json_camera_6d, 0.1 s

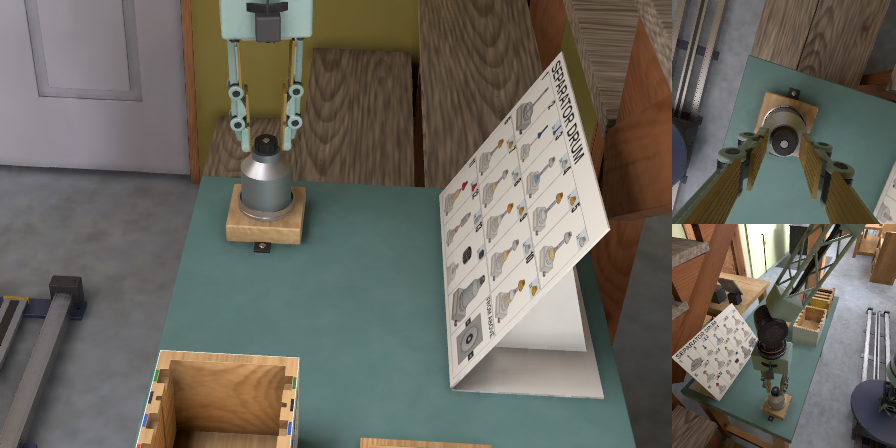R -100 -132 1532, -3 80 59, 99 -5 12, 44. Camera 971, 3 -80 -60
{"arm": {"position": [-0.100, -0.132, 1.532], "rotation": [-0.126, -0.594, 0.795, 0.992, -0.048, 0.121], "gripper": 0.044}}

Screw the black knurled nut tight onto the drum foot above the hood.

{"arm": {"position": [-0.100, -0.132, 1.532], "rotation": [-0.465, -0.539, 0.703, 0.885, -0.254, 0.391], "gripper": 0.044}}
